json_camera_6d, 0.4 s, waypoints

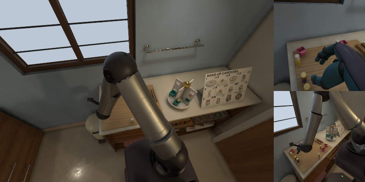R -228 78 826, -43 27 86, 45 -76 47, 34, tips 15 22 124, 24 71 126, 7 72 125, -10 40 66, -21 39 60. Base. Head -11 52. Camera 852, 0 -62 -79
{"arm": {"position": [-0.228, 0.078, 0.826], "rotation": [-0.783, -0.590, -0.200, 0.453, -0.760, 0.466], "gripper": 0.034, "thumb": [0.015, 0.022, 0.124], "index": [0.024, 0.071, 0.126], "middle": [0.007, 0.072, 0.125], "ring": [-0.010, 0.040, 0.066], "little": [-0.021, 0.039, 0.060]}, "base": [0.000, 0.000, 0.000], "head": [-0.199, 0.908]}

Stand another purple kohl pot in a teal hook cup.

{"arm": {"position": [-0.260, 0.123, 0.864], "rotation": [-0.648, -0.760, -0.050, 0.692, -0.615, 0.377], "gripper": 0.034, "thumb": [0.015, 0.022, 0.124], "index": [0.024, 0.071, 0.125], "middle": [0.007, 0.072, 0.125], "ring": [-0.010, 0.040, 0.066], "little": [-0.022, 0.039, 0.059]}, "base": [0.000, 0.000, 0.000], "head": [-0.196, 0.908]}
